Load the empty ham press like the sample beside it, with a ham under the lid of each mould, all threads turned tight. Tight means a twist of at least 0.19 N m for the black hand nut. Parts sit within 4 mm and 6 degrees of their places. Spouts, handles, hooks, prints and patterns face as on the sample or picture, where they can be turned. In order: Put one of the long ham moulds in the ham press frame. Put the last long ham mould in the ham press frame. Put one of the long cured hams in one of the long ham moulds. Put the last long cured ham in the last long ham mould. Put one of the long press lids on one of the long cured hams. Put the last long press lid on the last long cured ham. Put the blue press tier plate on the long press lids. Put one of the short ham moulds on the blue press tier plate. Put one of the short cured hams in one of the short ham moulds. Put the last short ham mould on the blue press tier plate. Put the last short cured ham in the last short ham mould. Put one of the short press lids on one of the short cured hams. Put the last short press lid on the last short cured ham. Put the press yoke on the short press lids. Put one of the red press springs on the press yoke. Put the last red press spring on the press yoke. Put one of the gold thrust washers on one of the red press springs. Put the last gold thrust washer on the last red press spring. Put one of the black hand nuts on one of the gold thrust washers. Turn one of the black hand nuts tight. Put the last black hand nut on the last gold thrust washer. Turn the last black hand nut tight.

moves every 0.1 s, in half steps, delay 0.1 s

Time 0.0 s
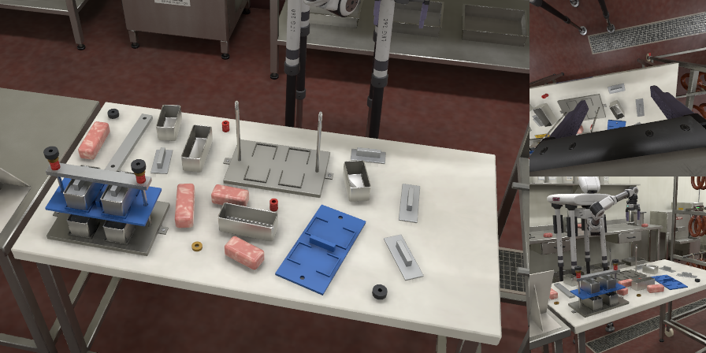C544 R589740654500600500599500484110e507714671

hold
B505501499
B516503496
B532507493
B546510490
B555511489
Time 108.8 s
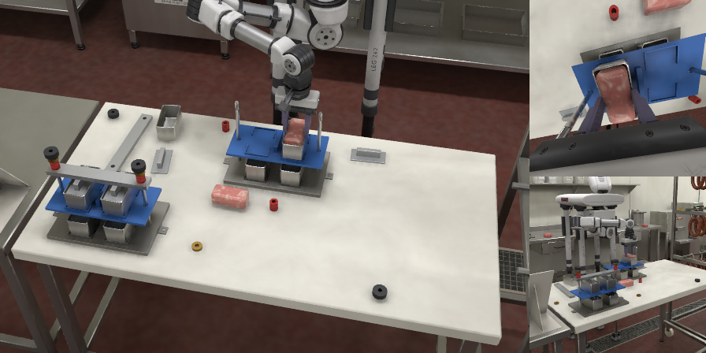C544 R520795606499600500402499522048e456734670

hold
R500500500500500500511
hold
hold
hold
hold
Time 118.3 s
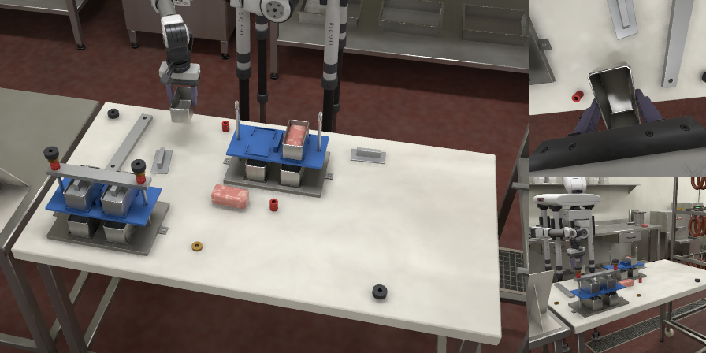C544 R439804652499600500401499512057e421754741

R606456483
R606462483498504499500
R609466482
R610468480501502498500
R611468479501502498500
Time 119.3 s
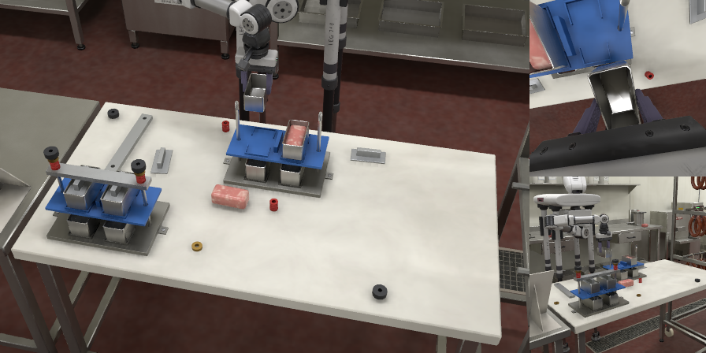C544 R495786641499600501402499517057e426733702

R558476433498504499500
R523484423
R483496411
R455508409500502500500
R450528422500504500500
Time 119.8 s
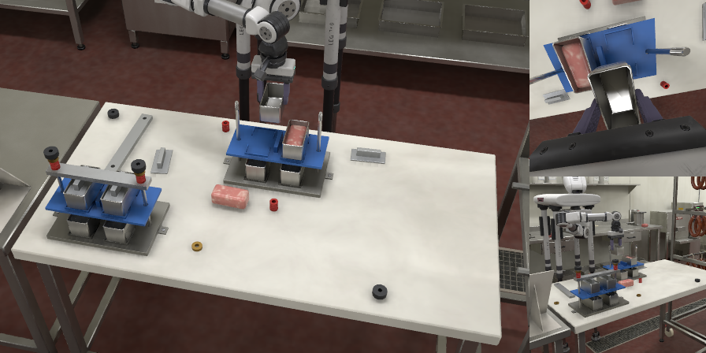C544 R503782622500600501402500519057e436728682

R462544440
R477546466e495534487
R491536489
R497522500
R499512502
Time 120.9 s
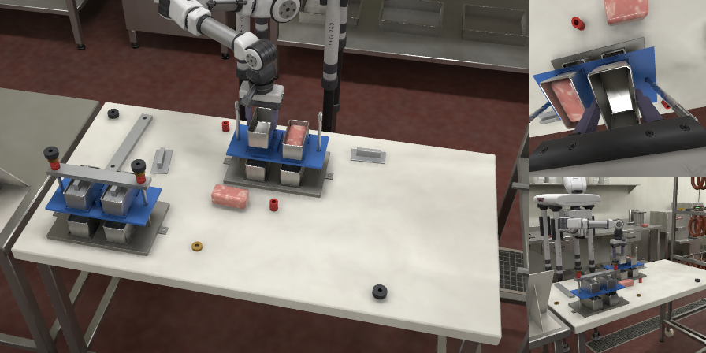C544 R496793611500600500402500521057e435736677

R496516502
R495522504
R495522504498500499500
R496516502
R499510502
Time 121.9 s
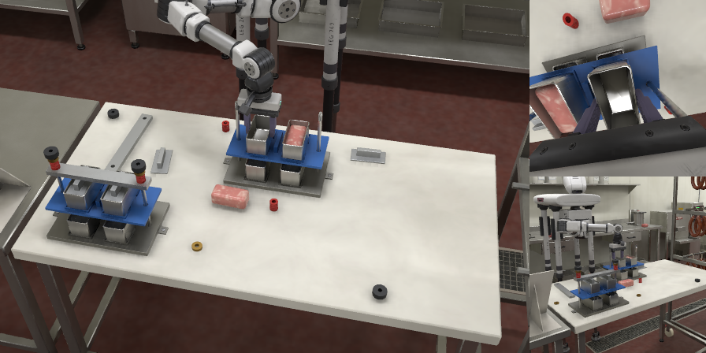C544 R495800612500600500402500522057e434739678

hold
R500500500
hold
hold
hold
R500498500
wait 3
R500500500500500500511
hold
hold
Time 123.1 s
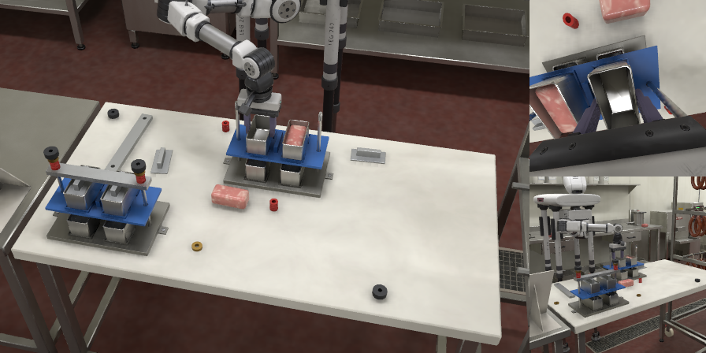C544 R495800612501600500402501522057e434739678

hold
hold
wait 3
R500488500
R501476498
R504462498500494500500
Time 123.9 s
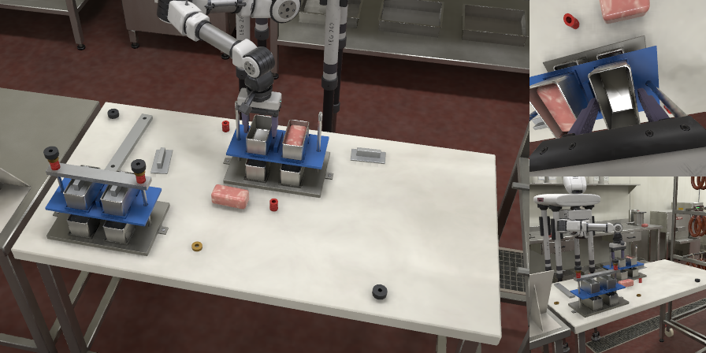C544 R495799612500600500402501522068e434739678

R509456494500486500500
R510454485500476500500
R507460476500468500500
R496474465500462500500
R486488458500462500500
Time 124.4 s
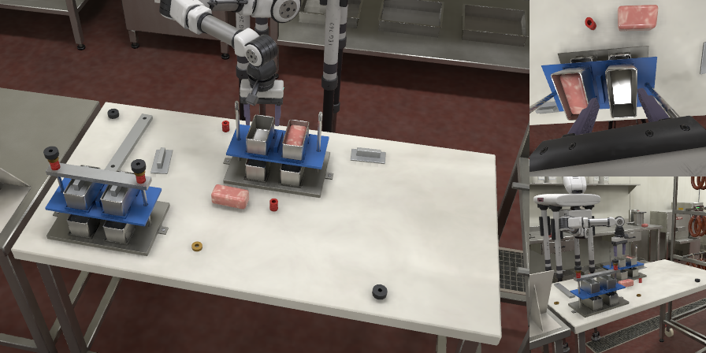C544 R497788608501600500400501503068e436735676

R478498455500462500500
R473504456499462502500
R470510459499462502500
R471512462500462500500
R472514460500462500500
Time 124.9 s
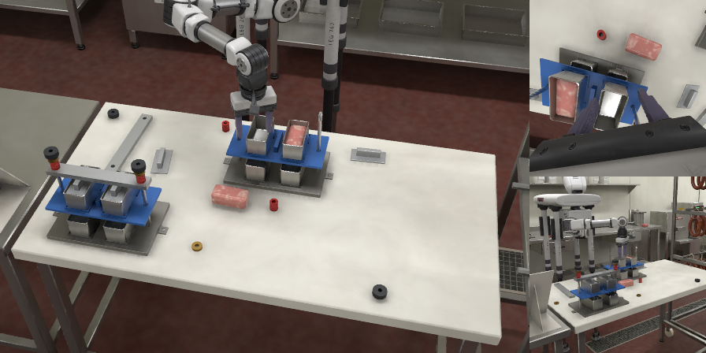C544 R491789597500600500405500469068e439738671

R469516461500462500500
R469518461499462502500
R470520463499462502500
R471522465499462502500
R473524466500462500500
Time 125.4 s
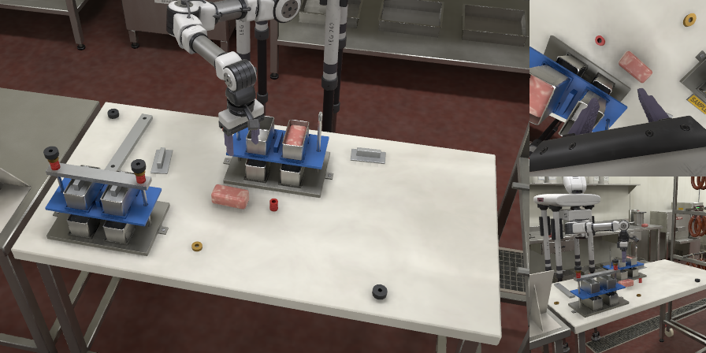C544 R483793587500600500421500438068e441743666

R474528467500460500500
R474532467500462500500
R477536471500462500500
R480540476499462502500
R484542481499462502500
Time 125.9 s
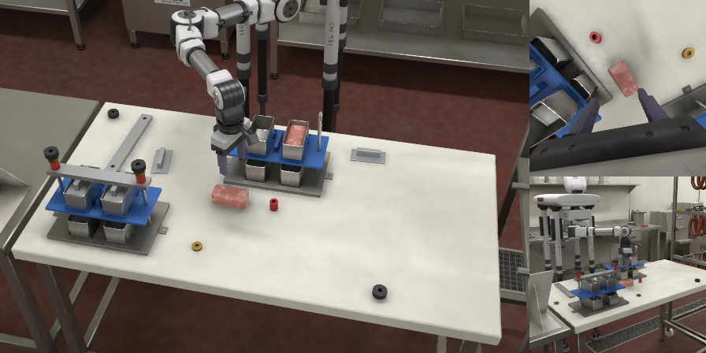C544 R477801578500600500447500415068e443748662

R488546486500462500500
R493544490500468500500
R498540496500476500500
R500534500500486500500
R500528500
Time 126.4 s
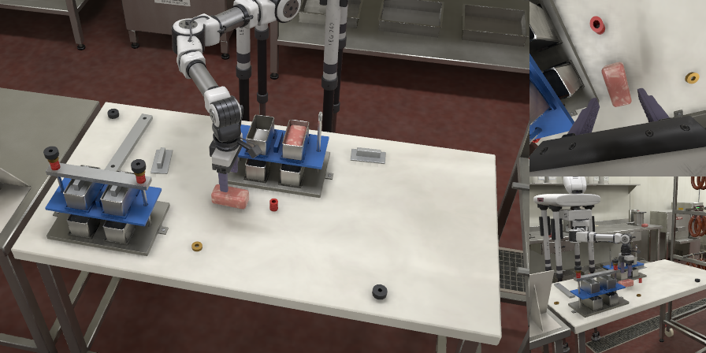C544 R475811576500600500471500404068e444754660

R500520500
R500510500
R500504500
hold
hold
hold
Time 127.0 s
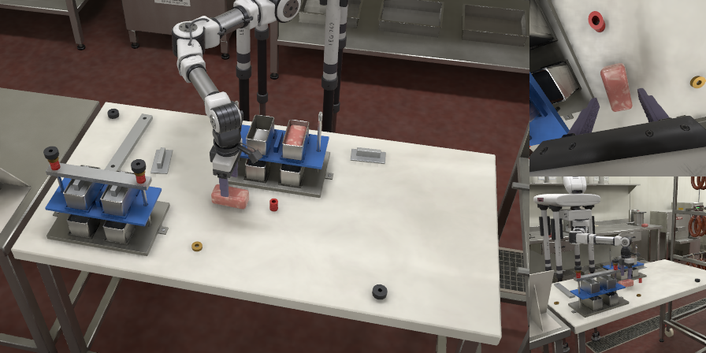C544 R474816576500600500473500404068e444757660

R500508500
R500518500
R500526500
R500528500498500499500
R500528500
R499526502
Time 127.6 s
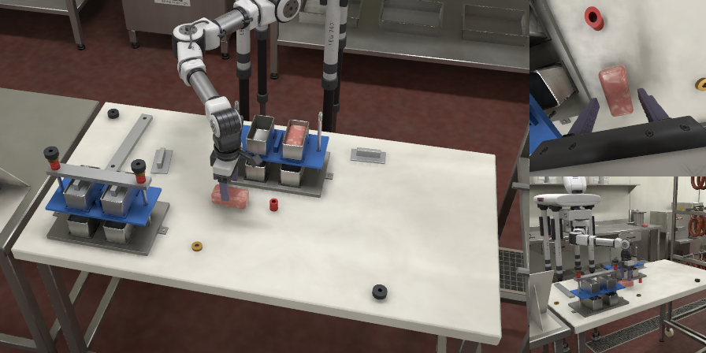C544 R474820575500600500473500404068e444759660

R500518500
R500510500
R500504500
hold
R500500500500500500475
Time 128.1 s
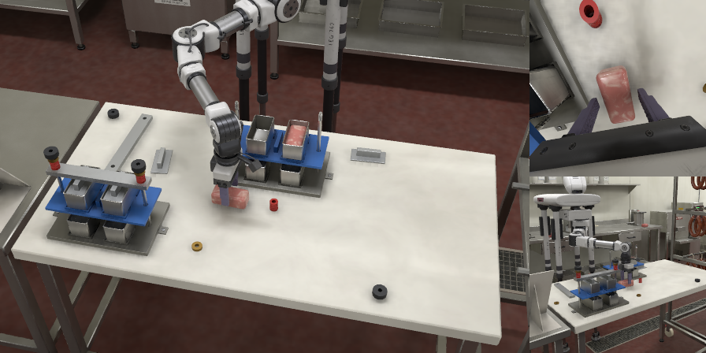C544 R474825576500600500473500404068e444761661

R500500500
hold
hold
hold
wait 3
R500488500
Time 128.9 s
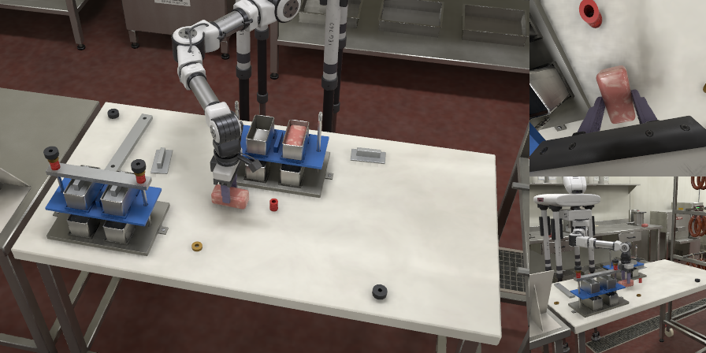C544 R474825576500600500473500404048e444761661

R500472500500504500500
R502450501500516500500
R504434501500530500500
R506426502500536500500
R508426503500538500500
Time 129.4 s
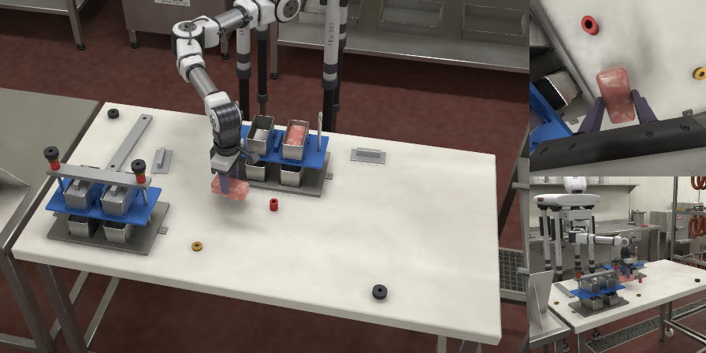C544 R475814576500600500460500408048e444757661

R511426505500538500500e503466502
R514426505500538500500e506470499
R515426506500538500500
R514426508500538500500
R515426510500538500500
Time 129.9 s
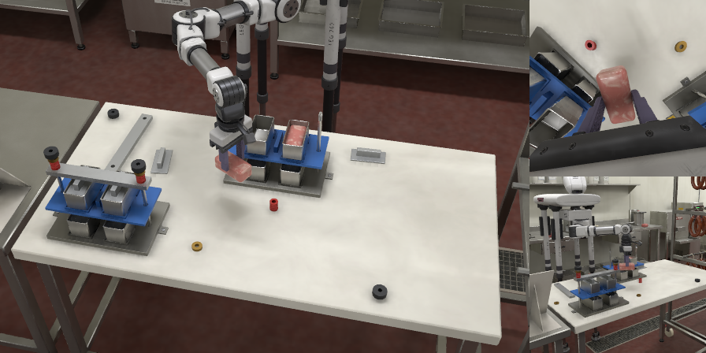C544 R478795577500600500431500427048e445748661

R518428513500540500500
R520432520500540500500
R525436527500538500500
R526444539500538500500
R529454548500538500500
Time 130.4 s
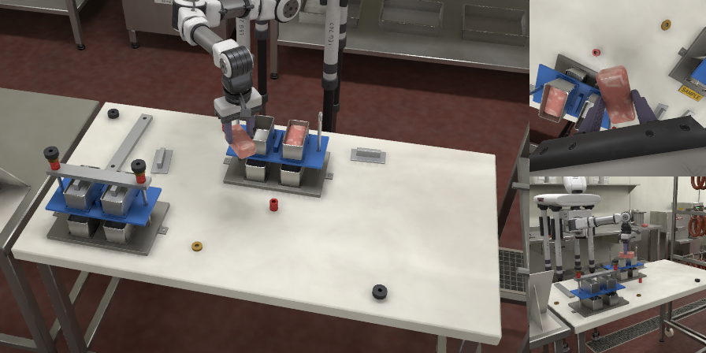C544 R483777583500600499410500456048e446737663

R529466555500538500500
R530478561501538498500
R531490567503538500500
R530500568503540500500
R530510568500540500500
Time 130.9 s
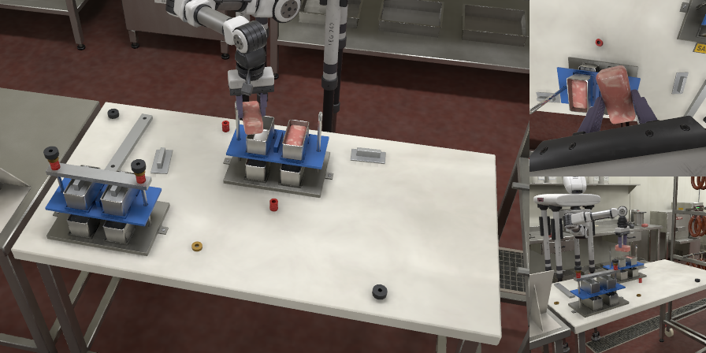C544 R491772598500600500401500489048e442730671

R528520564500538500500
R521532550500534500500
R514540532501530498500
R507538515501518498500
R501530506500508500500
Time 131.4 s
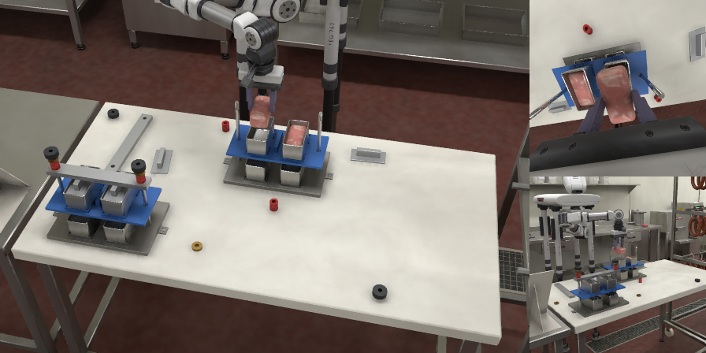C544 R496779611500600500402500519048e438728678

R502520501
R500512500
R500506500
R500502500
R500500500
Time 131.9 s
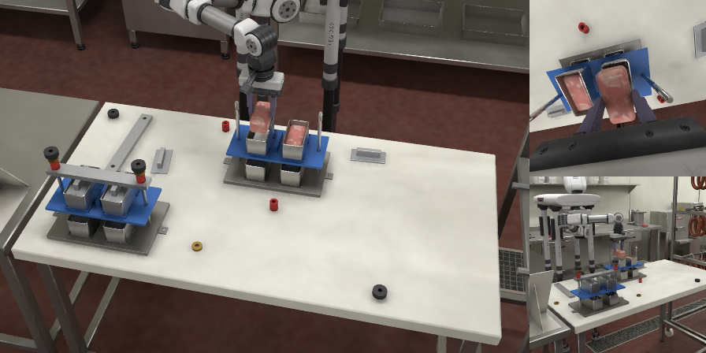C544 R496783611500600500402500521048e437730678

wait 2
R497504500
R496508502
R496514502
R496514502
R496512502
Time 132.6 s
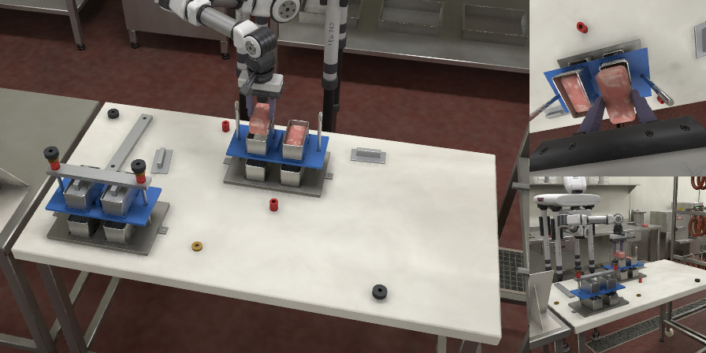C544 R496785611500600500402500521048e436731679

R497512500
R500520500
R500530500
R500530500
R500526500
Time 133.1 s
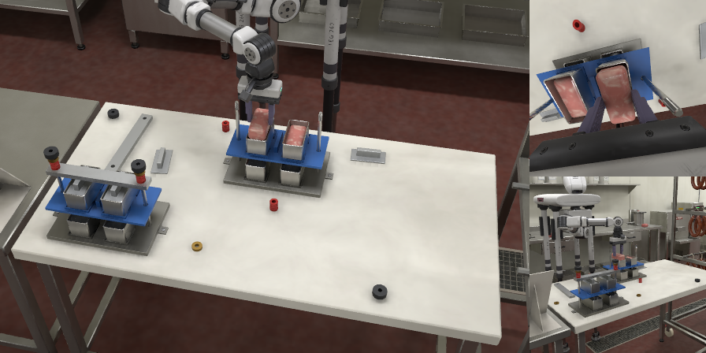C544 R495791612500600500402500521048e435733679

R502516501
R502508501
R500502500
hold
hold
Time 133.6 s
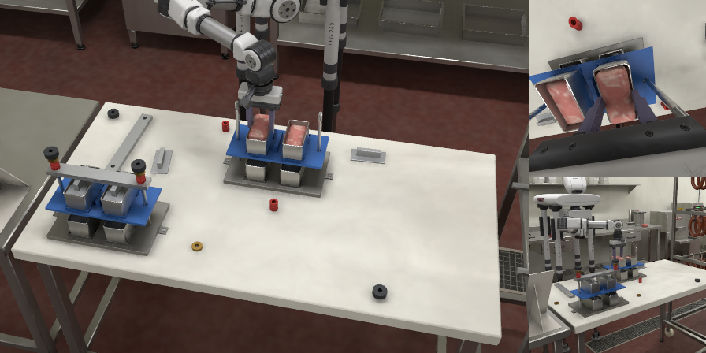C544 R495795612500600500402500521048e435735678

hold
R500500500500500500511
hold
hold
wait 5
R503488500500498500500
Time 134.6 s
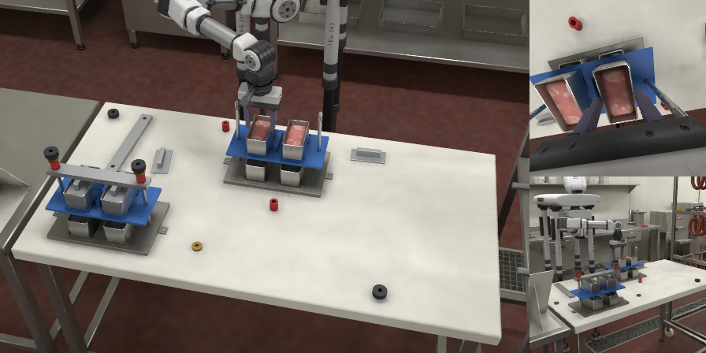C544 R495795611500600500402500521059e435735678

R510474500500494500500
R527462500500484500500
R547458499500472500500
R566460501501466498500
R575466505500462500477
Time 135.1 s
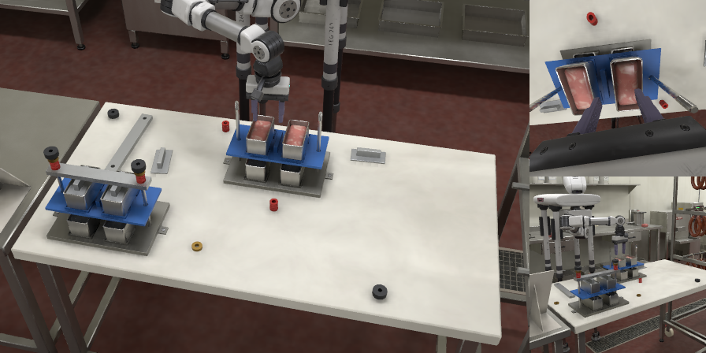C544 R502787612500600500400500507059e437732676

R581474507500462500500
R583480508500462500500
R583486511500462500500
R583488511500462500500
R585490512501462498500
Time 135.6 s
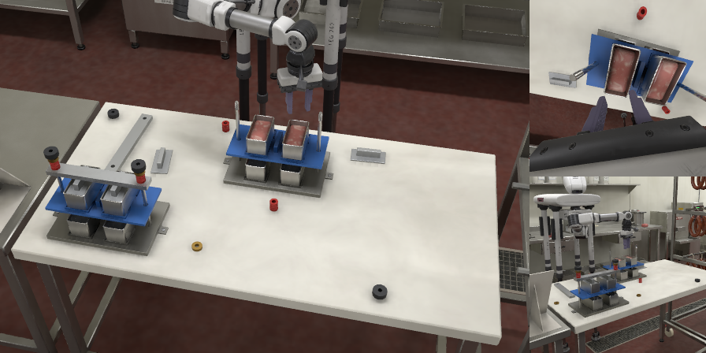C544 R523781614499600500404499472036e447730665

R585494512501464498500
R585498512500464500500
R582500512500462500500
R582506512500462500500e557514455
R582512512501462498500
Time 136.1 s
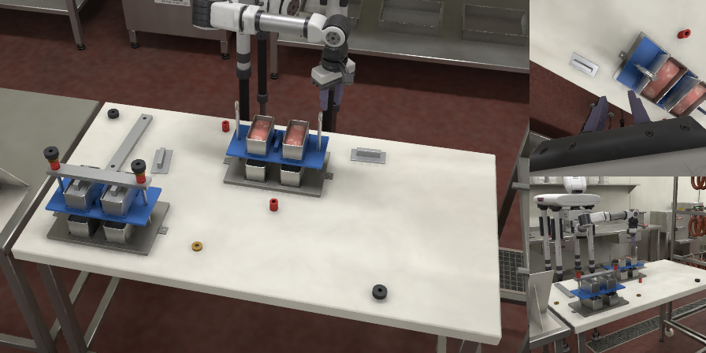C544 R545780617499600500419500442036e461729653

R581522511501462498500
R578530512498462499500
R571542511498462499500
R565552509500462500500
R553564508501462498500
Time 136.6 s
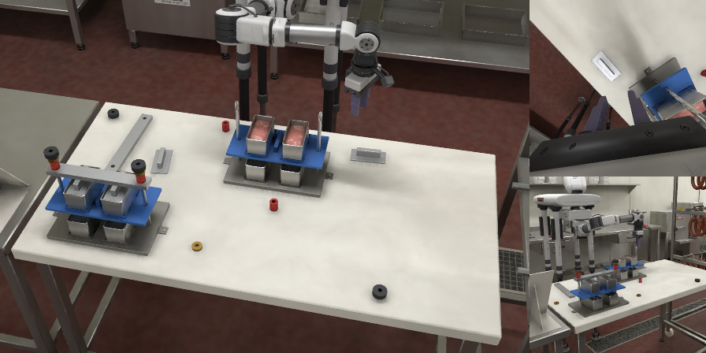C544 R565788620500600500443500418036e476734643

R543572506498464499500
R530578507498462499500
R521580505500462500500
R512576501501466498500
R506568502500474500500
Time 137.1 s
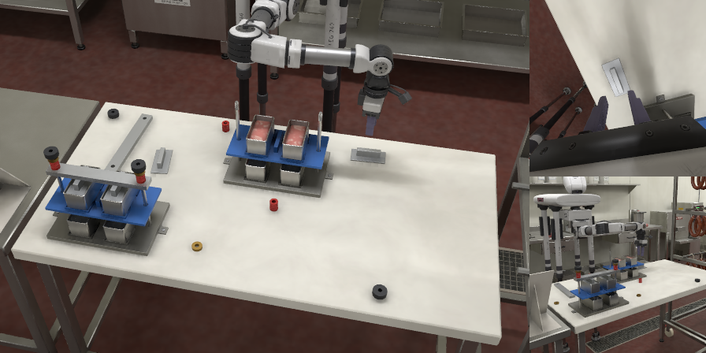C544 R574807622500600501474500404036e485745637

R502552501500484500500
R500536500
R498520499
R500510500
hold
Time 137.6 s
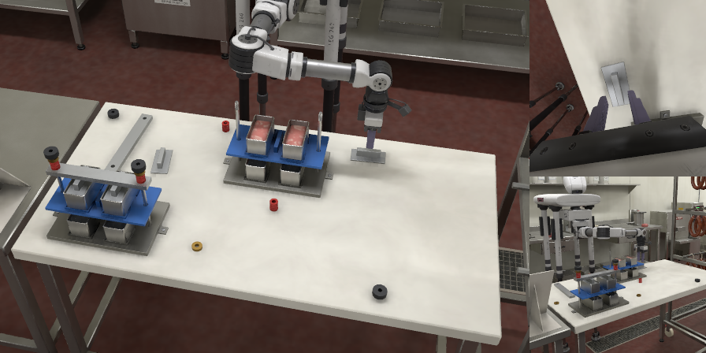C544 R574818622500600501483501401036e486751636

hold
hold
R497512500
R497524500498500499500
R497532500
R500532500
